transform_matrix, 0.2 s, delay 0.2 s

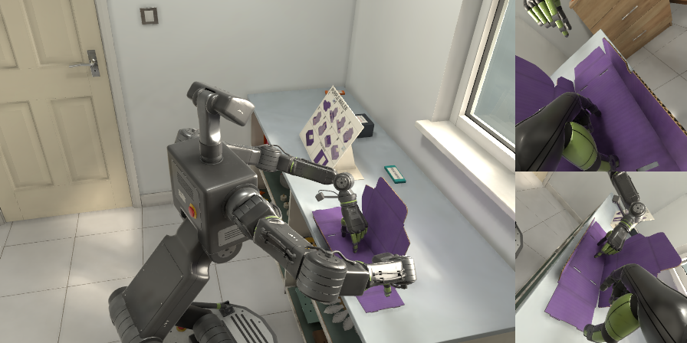R 359 -430 879, 24 0 -97, 38 92 10, 41, tips 15 8 125, 15 83 126, 6 43 74, -10 40 66, -21 39 60. L 470 -172 777, 5 -1 -100, 23 97 0, 46, tips 15 -5 124, 15 -89 125, 6 -43 74, -10 -40 66, -22 -39 60. Base. Camera -444 -1024 1905, 43 70 -56, 86 -52 1
right matrix: -0.893 0.378 0.243 0.359 0.391 0.920 0.004 -0.430 -0.223 0.098 -0.970 0.879; gripper: 0.041; thumb: 0.015 0.008 0.125; index: 0.015 0.083 0.126; middle: 0.006 0.043 0.074; ring: -0.010 0.040 0.066; little: -0.021 0.039 0.060
left matrix: -0.973 0.226 0.047 0.470 0.226 0.974 -0.012 -0.172 -0.049 -0.001 -0.999 0.777; gripper: 0.046; thumb: 0.015 -0.005 0.124; index: 0.015 -0.089 0.125; middle: 0.006 -0.043 0.074; ring: -0.010 -0.040 0.066; little: -0.022 -0.039 0.060
base: 0.000 0.000 0.000

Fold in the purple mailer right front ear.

right matrix: -0.894 0.378 0.241 0.359 0.391 0.920 0.006 -0.430 -0.219 0.100 -0.971 0.879; gripper: 0.035; thumb: 0.015 0.011 0.125; index: 0.014 0.083 0.126; middle: 0.006 0.044 0.074; ring: -0.010 0.040 0.065; little: -0.021 0.039 0.059
left matrix: -0.973 0.225 0.049 0.470 0.224 0.974 -0.014 -0.172 -0.051 -0.003 -0.999 0.769; middle: 0.006 -0.043 0.075; ring: -0.010 -0.040 0.067; little: -0.021 -0.039 0.060
